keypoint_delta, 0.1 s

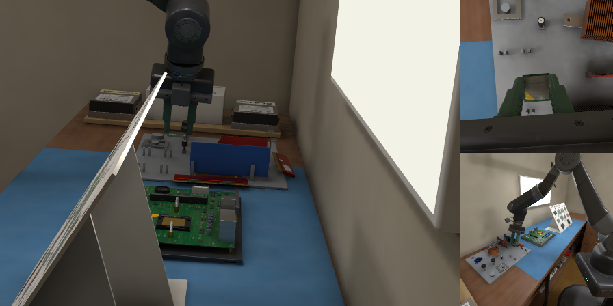R -72 327 1393, -4 92 40, 100 4 3, 31. Base. Camera 1171, 2 26 97, 100 -7 0

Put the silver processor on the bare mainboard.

R466491447536507493506506472 B500500500
